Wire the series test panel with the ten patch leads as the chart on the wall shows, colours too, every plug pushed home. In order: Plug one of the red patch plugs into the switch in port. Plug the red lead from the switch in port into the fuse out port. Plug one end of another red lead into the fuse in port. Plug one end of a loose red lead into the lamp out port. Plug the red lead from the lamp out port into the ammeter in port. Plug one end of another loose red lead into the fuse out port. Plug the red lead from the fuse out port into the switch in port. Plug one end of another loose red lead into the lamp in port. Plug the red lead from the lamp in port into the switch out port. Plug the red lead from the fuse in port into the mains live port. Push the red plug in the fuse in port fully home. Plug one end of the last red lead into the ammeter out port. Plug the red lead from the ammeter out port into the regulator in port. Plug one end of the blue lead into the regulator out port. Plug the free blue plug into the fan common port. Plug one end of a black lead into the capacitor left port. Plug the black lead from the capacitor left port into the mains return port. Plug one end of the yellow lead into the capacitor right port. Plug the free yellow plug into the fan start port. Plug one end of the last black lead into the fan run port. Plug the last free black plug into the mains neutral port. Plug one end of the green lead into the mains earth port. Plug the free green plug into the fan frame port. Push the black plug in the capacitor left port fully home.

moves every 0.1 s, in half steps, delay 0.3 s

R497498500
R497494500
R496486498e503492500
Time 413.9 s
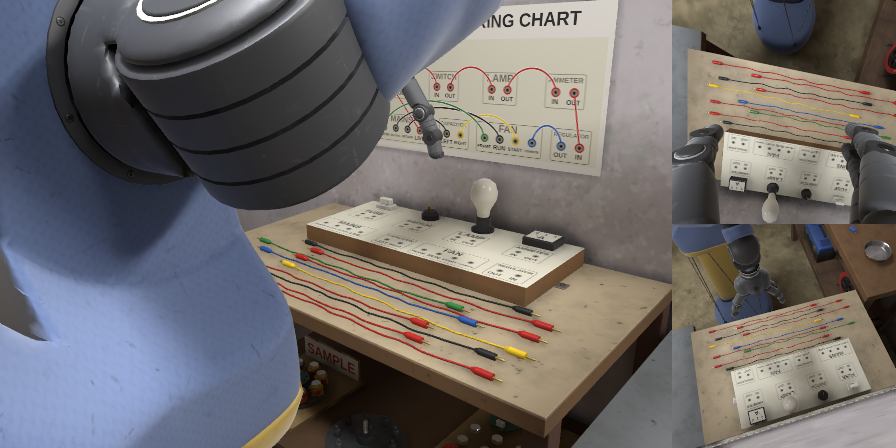C519 R523552497500600499419500559152t500408677i515590678m485590678e587437413

R496476498e501482502
R497466500e501472502
R497460500e503466500
R497450500e502460499
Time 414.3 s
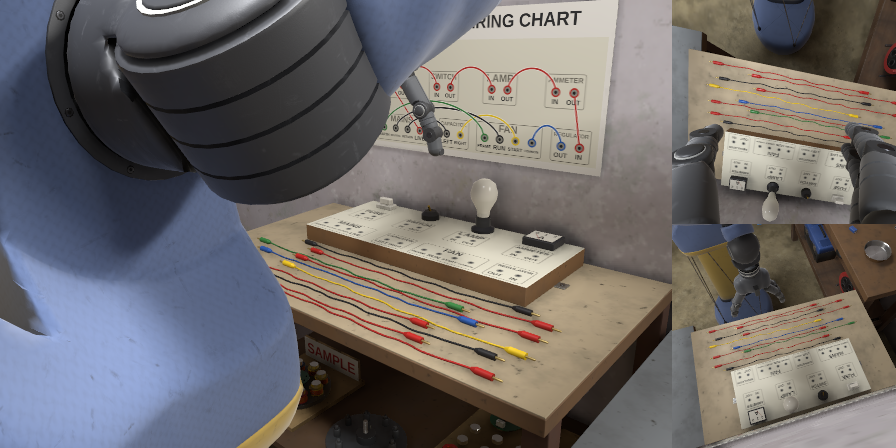C519 R523550497500600499419500559152t500408677i515590678m485590678e587436413

R496450498e502462499
R496456498e503464500
R497458500e501464502
R497460500e501464502
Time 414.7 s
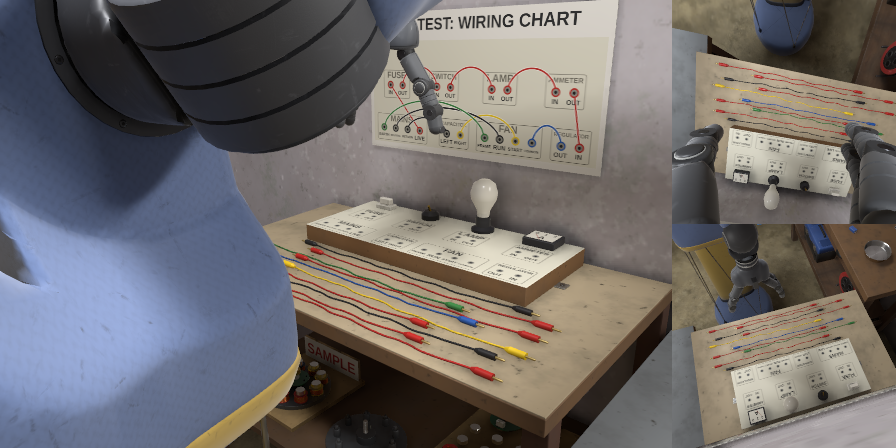C519 R523539497500600499419500559152t500408677i515590678m485590678e587425413

R496458501e501466502
R496460501e503466503
R496460498e504464502
R496456498e503462500
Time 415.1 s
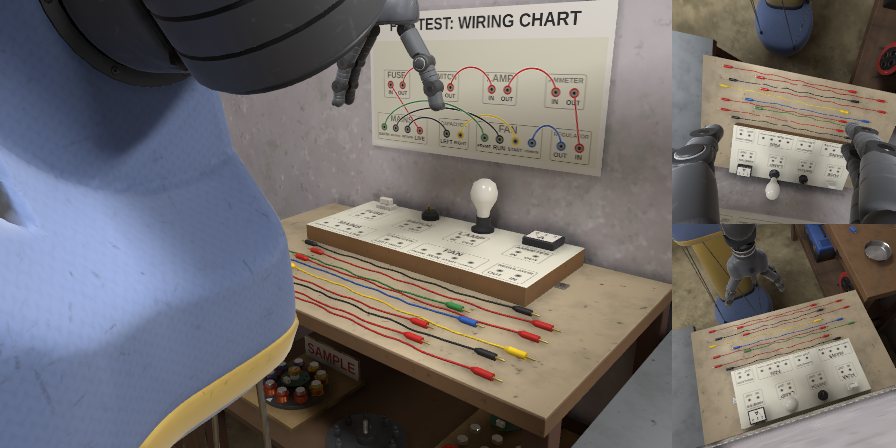C519 R523530497500600499419500559152t500408677i515590678m485590678e587416413

R497454500e503462500
R497456500e501464502
R497458500e503464500
R496460498e501464502
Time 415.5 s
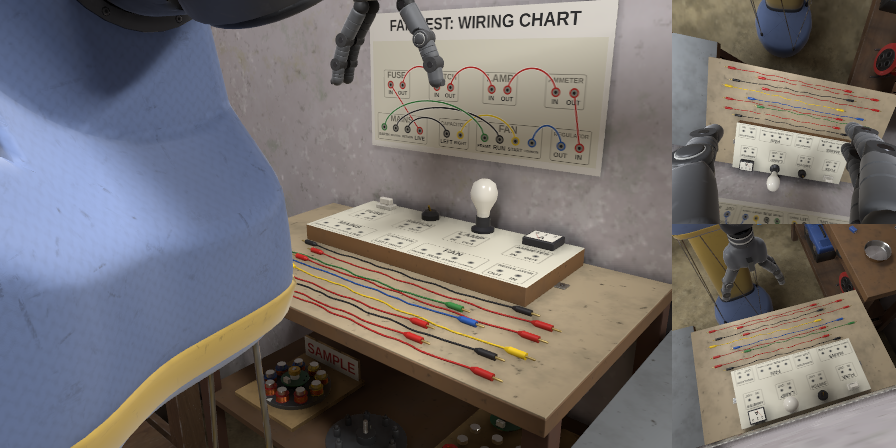C519 R523521497500600499419500559152t500408677i515590678m485590678e587407413

R496460498e503464503
R494456500e503464503
R496454501e503462500
R497456500e503462500
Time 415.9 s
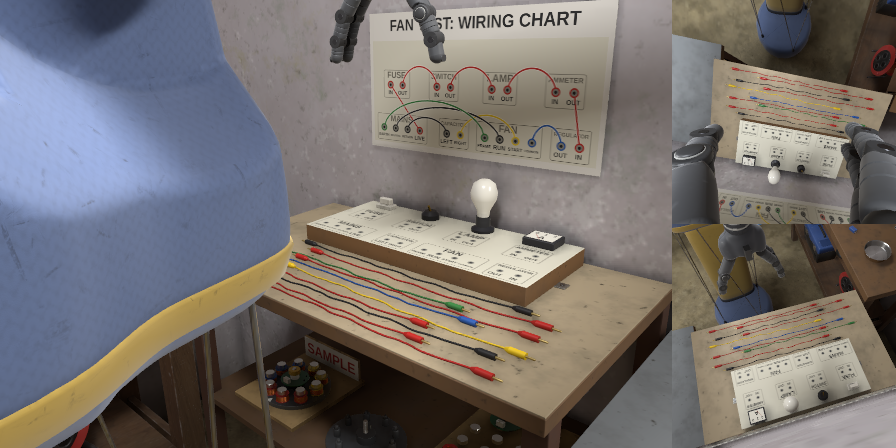C519 R523512497500600499419500559152t500408677i515590678m485590678e587398413

R496460498e503464500
R496466498e503468503
R497474500e504476505
R497486500e504490505
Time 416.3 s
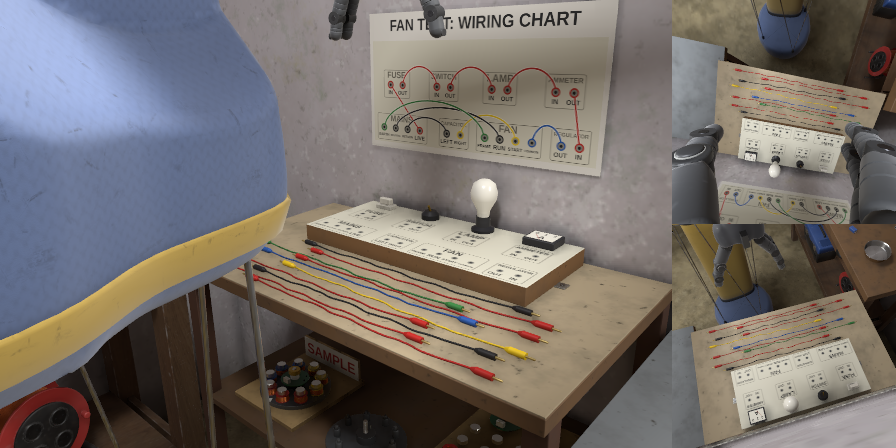C519 R523503497500600499419500559152t500408677i515590678m485590678e587389413

hold
hold
hold
hold
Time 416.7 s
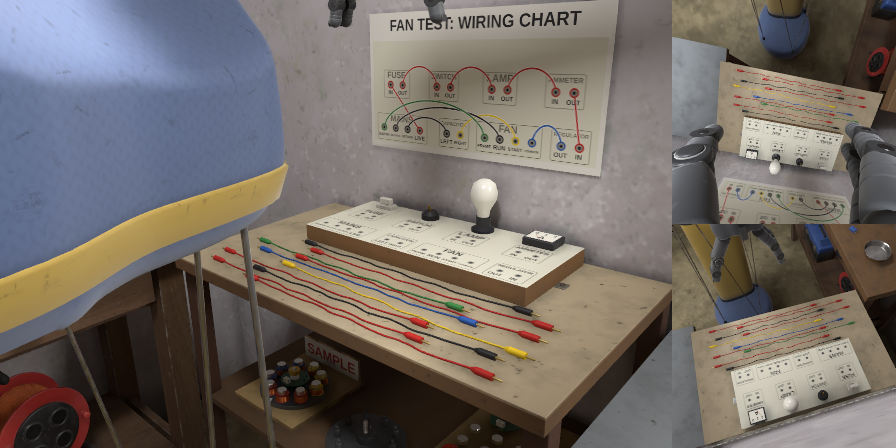C519 R523500497500600499419500559152t500408677i515590678m485590678e588385414

hold
B500502500
B498508500
B496517500
B494526500
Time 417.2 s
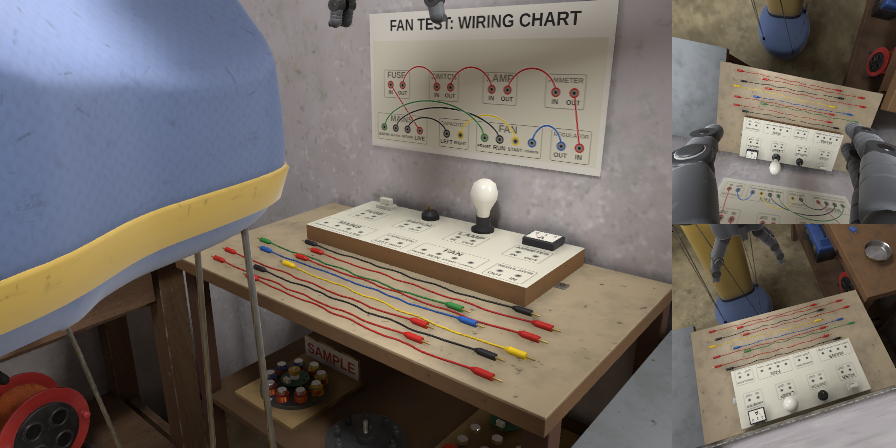C519 R523500497500600499419500559152t500408677i515590678m485590678e587385414

B492535500
B490542500
B488549500
B487555501
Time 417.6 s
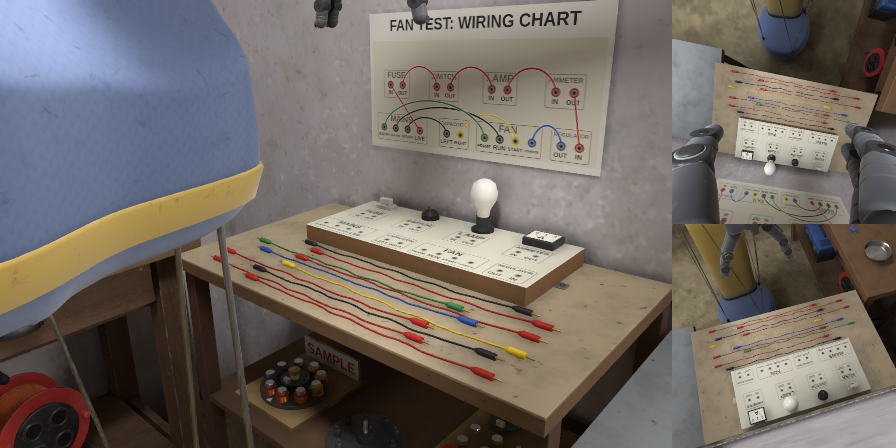C519 R513500502500600499419500559152t500408677i515590678m485590678e576385419

B486560501
B486562500
B485564500
B485566501
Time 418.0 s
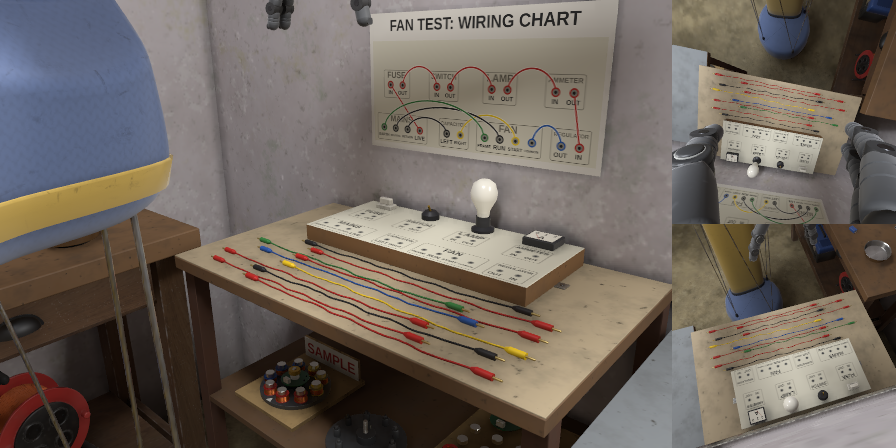C519 R489500512500600499419500559152t500408677i515590678m485590678e554385429

B485566501
B485563500
B486560500
B487556501
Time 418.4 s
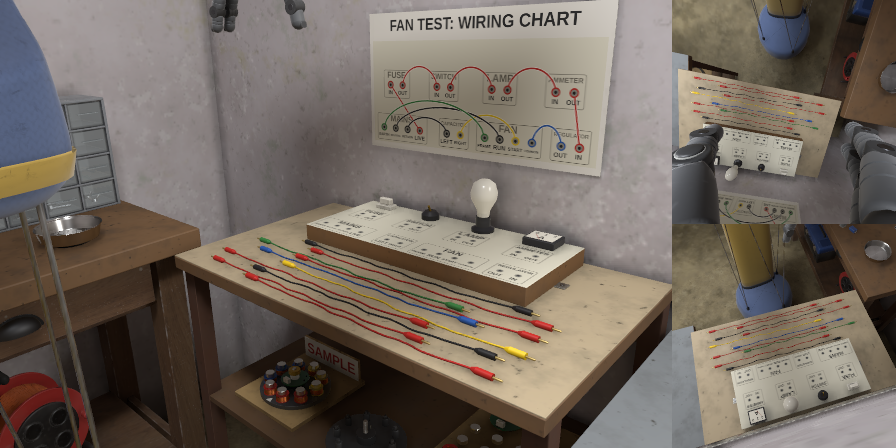C519 R462500524500600499419500559152t500408677i515590678m485590678e527385440

B488551501
B490543500
B492536500
B494528500
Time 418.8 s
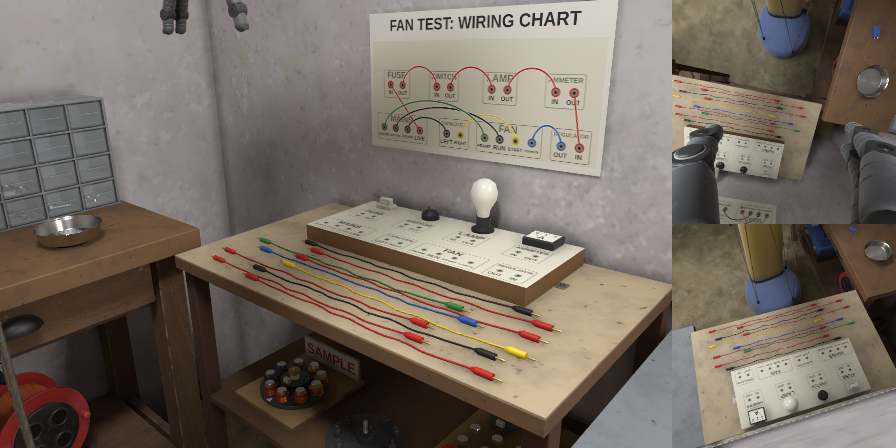C519 R438500534500600499419500559152t500408677i515590678m485590678e503385450

B495520500
B497510500
hold
hold
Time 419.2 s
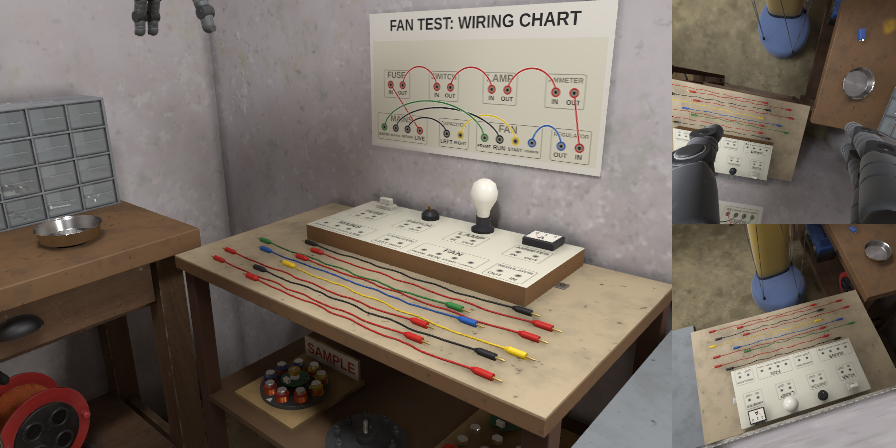C519 R427500539500600499419501559152t500408677i515590678m485590678e493385455

hold
hold
hold
R493498501
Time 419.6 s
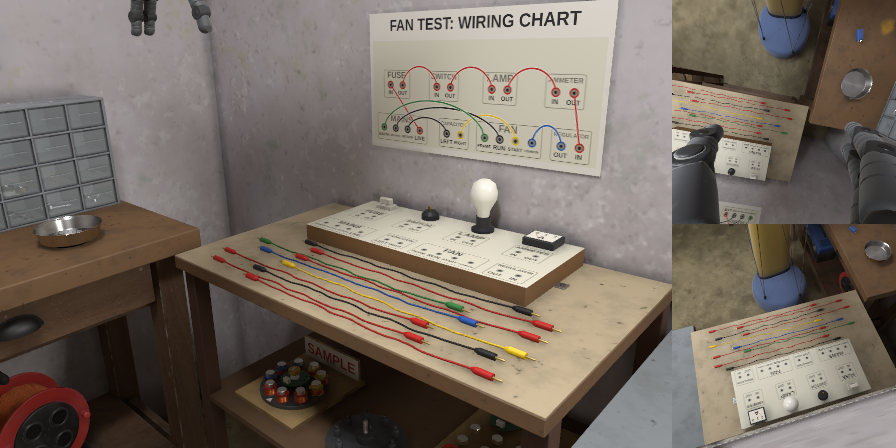C519 R426500539500600499419500559152t500408677i515590678m485590678e490385456

hold
hold
hold
hold
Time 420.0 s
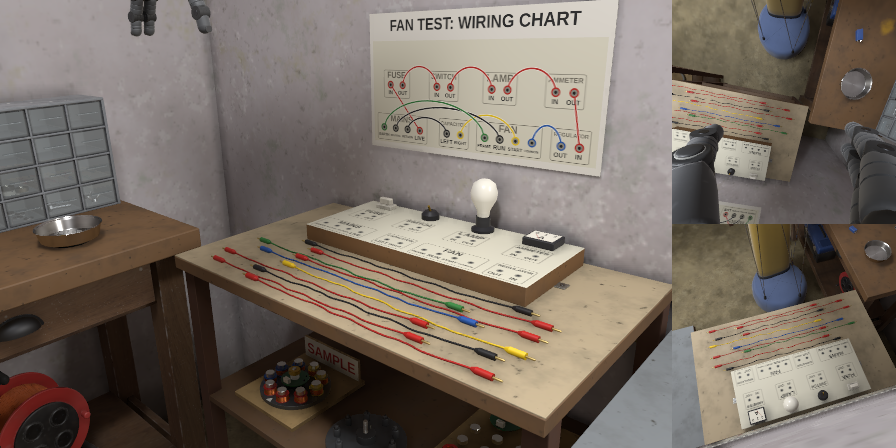C519 R425500539500600499419500559152t500408677i515590678m485590678e490385456

hold
hold
hold
hold
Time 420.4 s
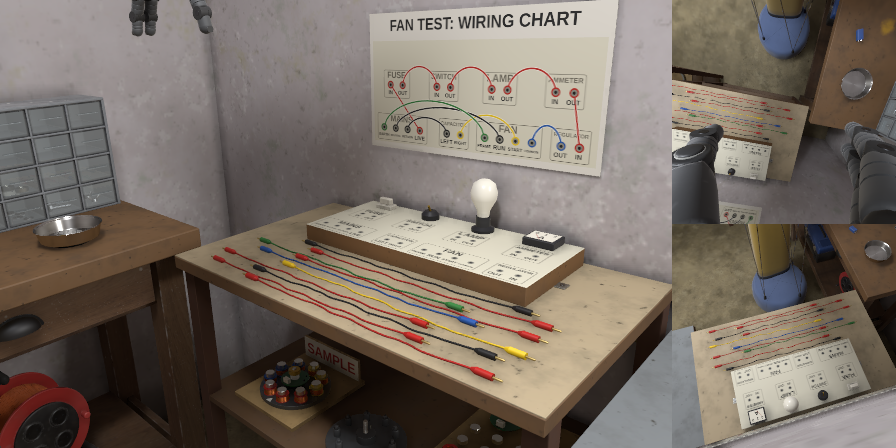C519 R426500539500600499419500559152t500408677i515590678m485590678e491385456

R505504493500506500500t500504500i500496500m500496500
R518512487501512502500t500512500i500488500m500488500
R530526480501516504500
R541540474501518504500t500510499i500489499m500489499
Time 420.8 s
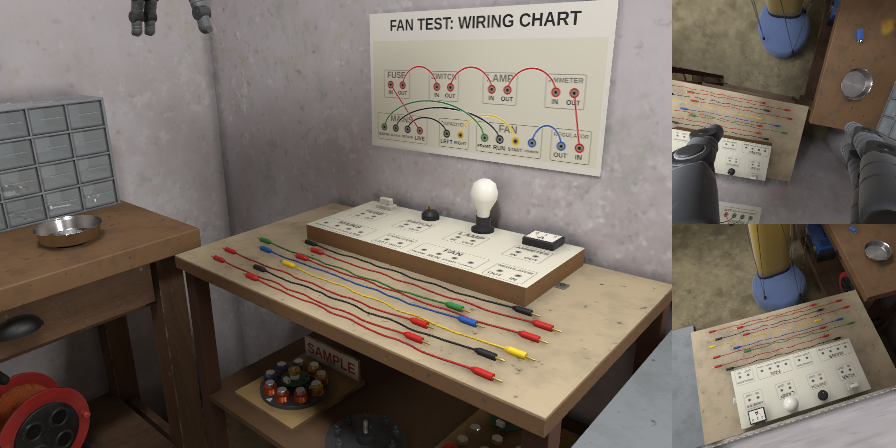C519 R426500539500600499420500560152t500409677i515589678m485589678e491386455

R550550469501522504500t500508499i500490499m500490499e550546466
R555558467500526503500t500507500i500489500m500489500e552546459
R555560467500526503500t500506500i500488500m500488500e554548455
R555560467500526503500t500506500i500487500m500487500
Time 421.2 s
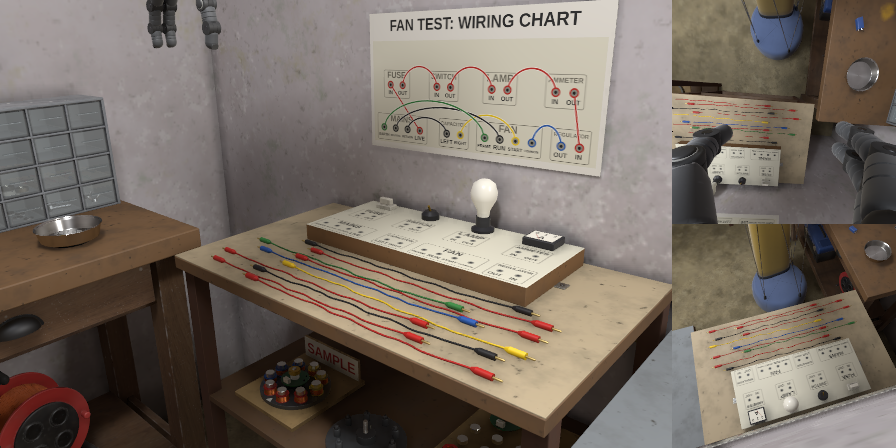C519 R436509533497600500430497571129t500423677i515574678m485574678e501393448

R556558464500526503500t500507500i500488500m500488500
R556560464500526500500t500508500i500488500m500488500
R557560465500526500500t500508500i500488500m500488500e538548458
R557560465498526501500t500509500i500488497m500488497e535544455
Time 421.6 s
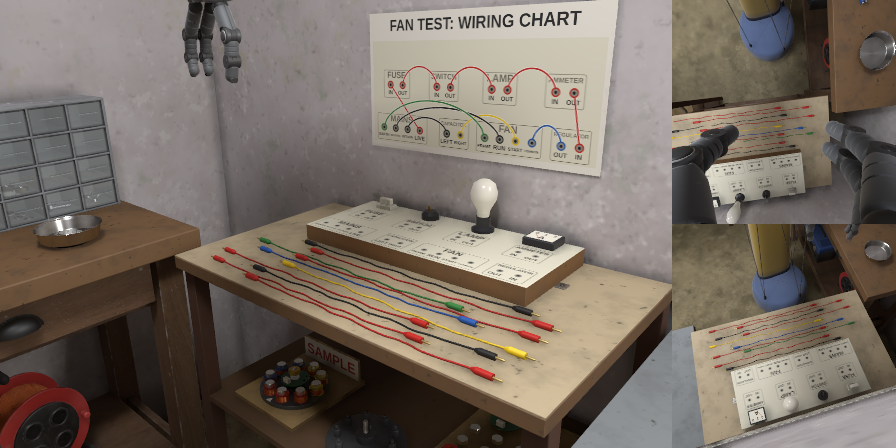C519 R450523526494600501446496584106t500431677i515560678m485560678e512404438

R559560464498526501500t500509500i500488492m500488492e534544453
R559558464499526498500t500510500i500487486m500487486e531548459
R559558464499526498500t500510500i500488485m500488485e529548457
R557558465497526500500t500510497i500489490m500489490e526546460
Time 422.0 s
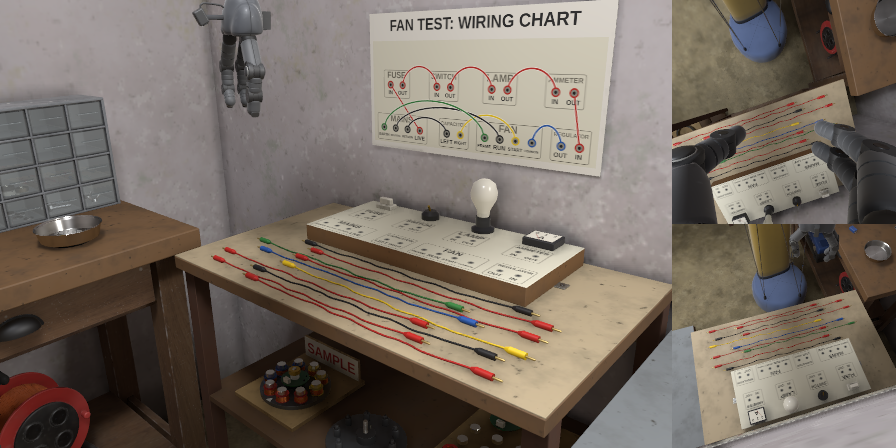C519 R462536519493600501462496592085t500440677i515547677m485547677e518412431

R559558464496528498500t500512490i500490495m500490495e523544462
R559558464497528497500t500512485i500492498m500492498e520542462
R557558462497526497500t500512485i500494499m500494499
R559556464497526497500t500510491
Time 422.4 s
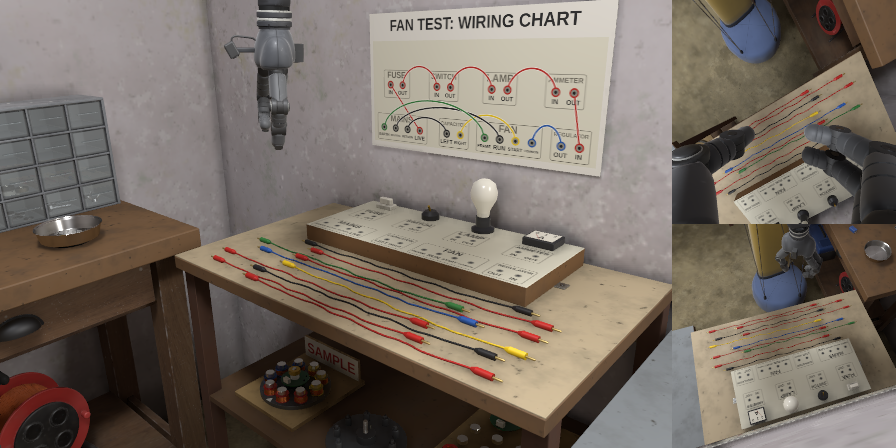C519 R477551510494600500485499599054t500454674i515530661m485530661e526424420

R557556462496528495500t500508496
R557556462496528495500t500506499e514538467
R559556464496528495500t500506499e511532473
R560556463496528495500t500498501i500498500m500498500e509534474
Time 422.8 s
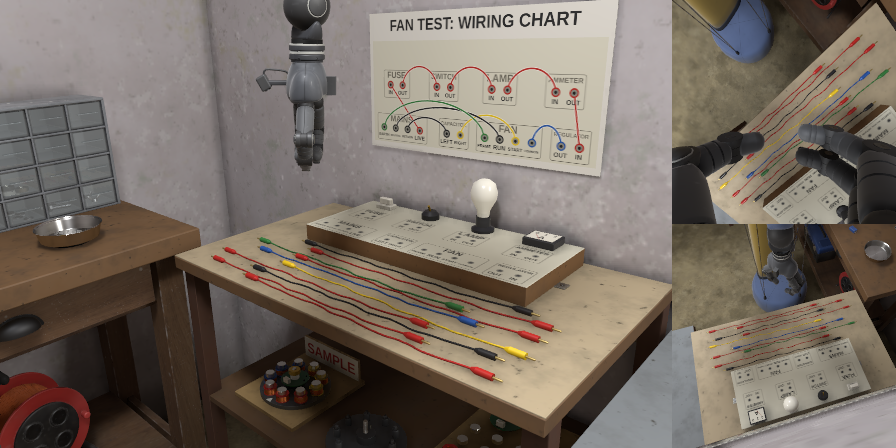C519 R491565502495600498506502600034t500468659i515525660m485525660e530433411

R560554463496528495500t500503500i500500501m500500501e510536471
R559554461495528494500e509538474
R557554462495526494500i500501500m500501500e507536481
R559556461496526493500
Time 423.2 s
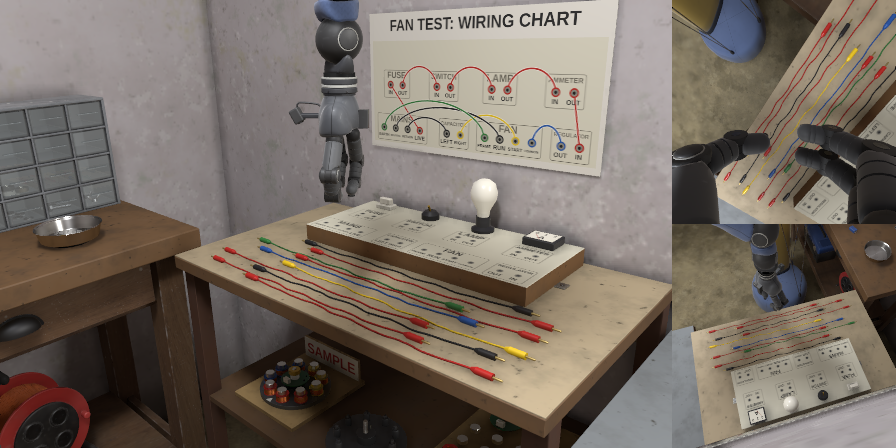C519 R505578493497600496528505596031t500471659i515524660m485524660e532440405

R557556462496528493500e508560469
R556556464495528494500e506564476
R557560462495526494500e504548486
R553560466495526491500e502538499
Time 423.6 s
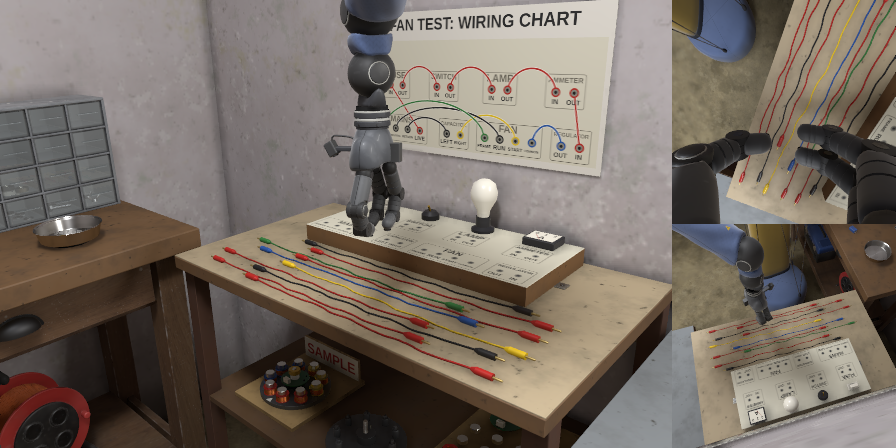C519 R517590486499600493545507589028t500474659i515524660m485524660e534446402

R541554471496520493500e500540497
R527544480496514495500e499550490
R517530489499510496500e499544493
R506524492500506497500
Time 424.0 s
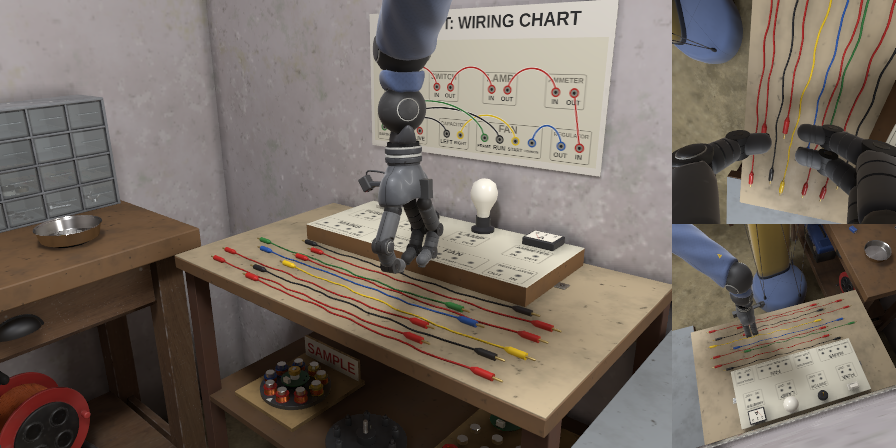C519 R531605477502599488563508577028t500474659i515525660m485525660e534459398

R500512497
R497506500
R498500501
R497498500
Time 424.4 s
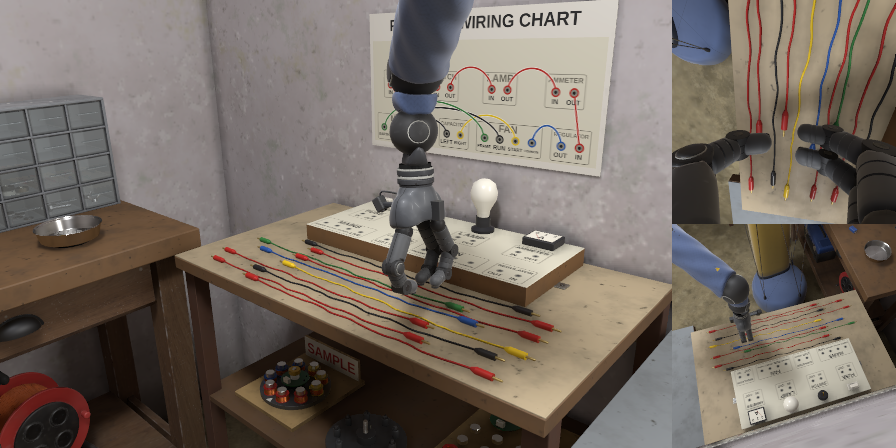C519 R534611476502599487568508573028t500474659i515525660m485525660e534465397

hold
hold
hold
hold
hold
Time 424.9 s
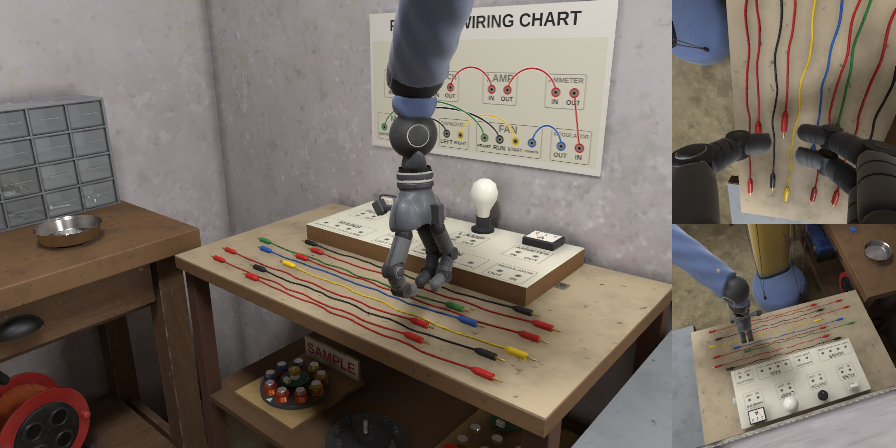C519 R534612476502599487567508573028t500474659i515525660m485525660e534465397

R494494500
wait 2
R497496500
hold
Rt500501500i500498500m500498500
R494510500499502498500t500504500i500495500m500495500
R493528501
R493540501t500504500i500495500m500495500
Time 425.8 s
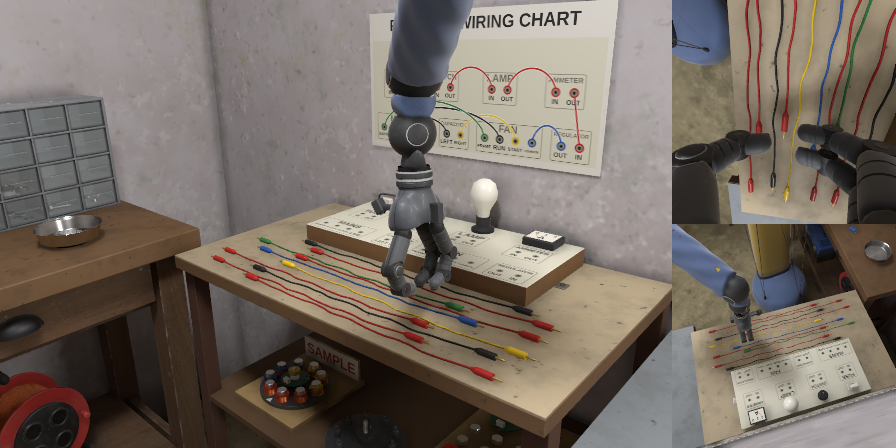C519 R534611476503599487567508573028t500474659i515524660m485524660e534465397

R494540500500502500500t500503500i500495500m500495500
R494536500t500503500e496524514
R496528498t500503500i500498500m500498500e497516515
R496520498t500501499i500498499m500498499
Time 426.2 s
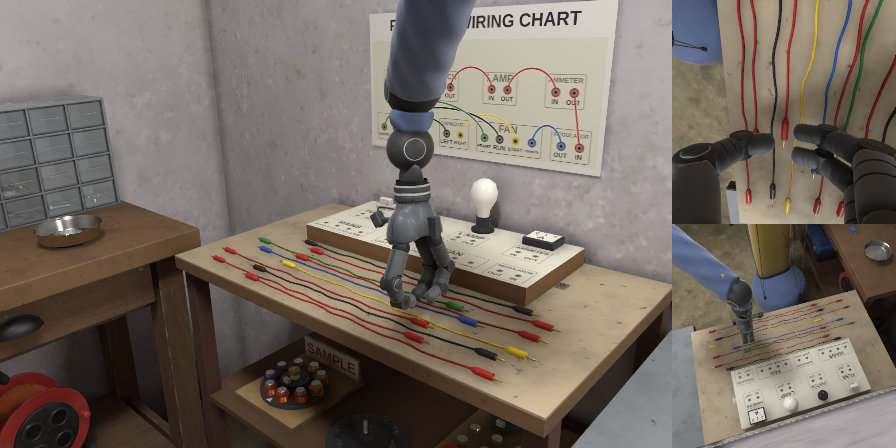C519 R533620476503599486569508572018t500479659i515519660m485519660e534470400

R497514500t500499500i500500501m500500501
R497512500t500501499i500498499m500498499
R497510500t500501500i500501500m500501500
R497506500t500502500
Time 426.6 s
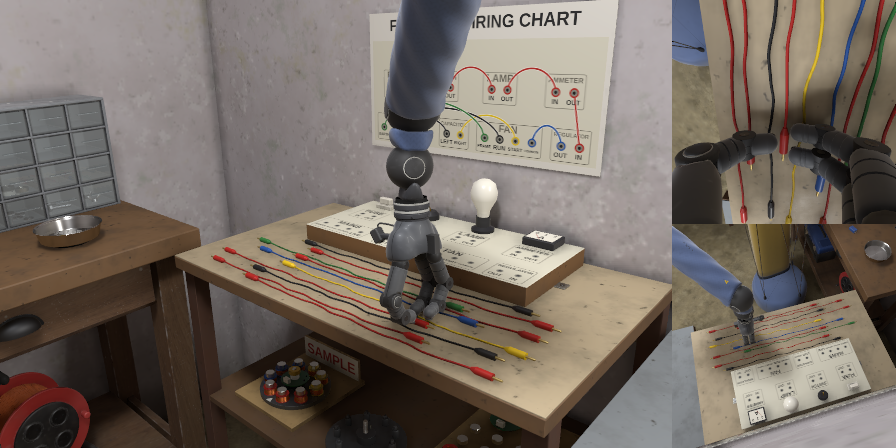C519 R532625476502599486569508572013t500481658i515516660m485516660e533473402

Ri500501501
Ri500501502m500500501
Rt500505500i500497502m500496501
hold
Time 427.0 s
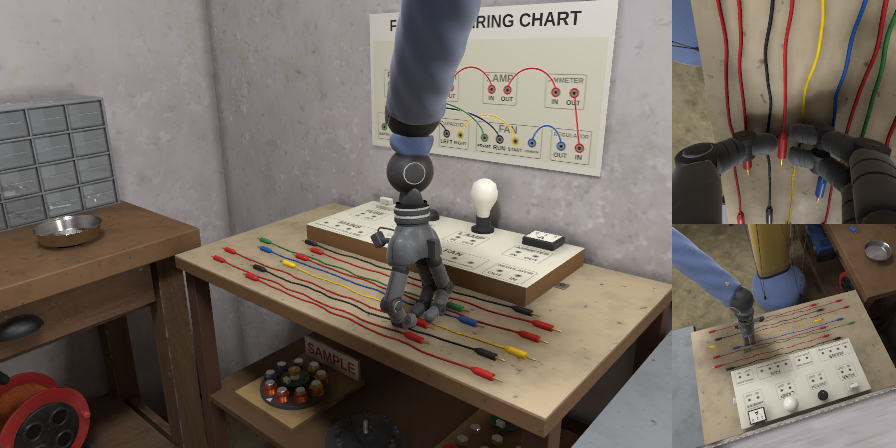C519 R533627476503599487569508572011t500482658i515516658m485516659e533474402

Rm500496501
R495504497t500504500i500501501m500495500
Rt500502499i500499500m500497499
Ri500498500
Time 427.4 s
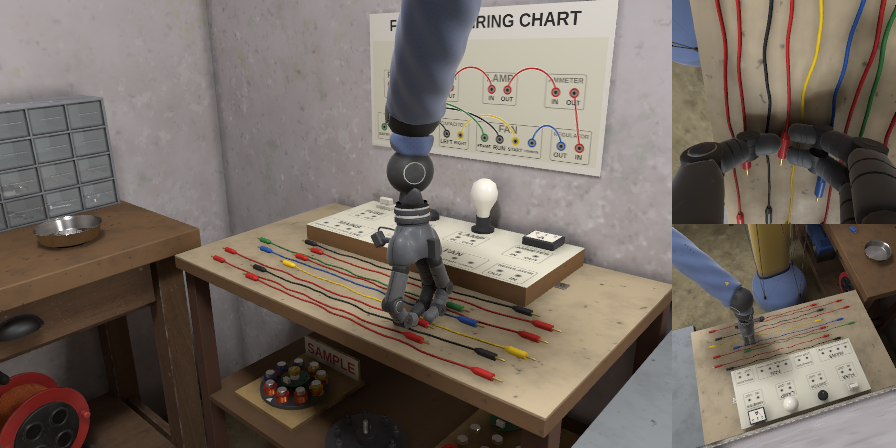C519 R533627476503599487569507572005t500486658i515514659m485513660e533474402

Rt500503498i500497500m500497498
hold
Rm500496498
hold
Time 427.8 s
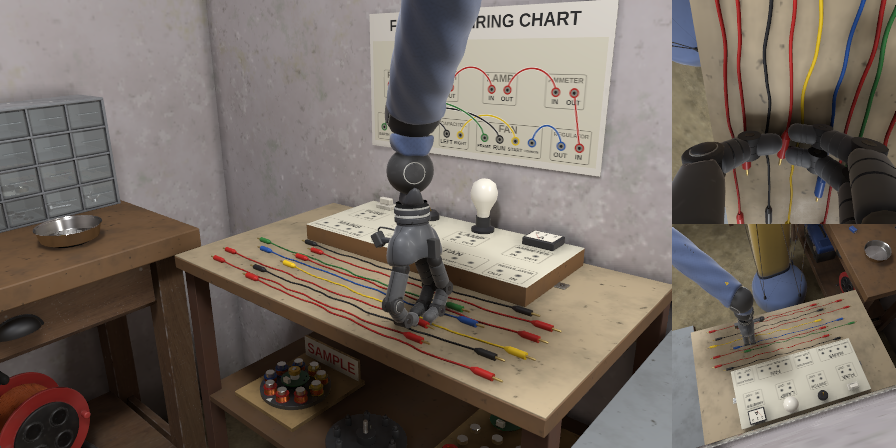C519 R533627476503599487569507572004t500486658i515514659m485513660e533474402

Rt500505497i500496499m500495498
hold
R495498497
R493492495
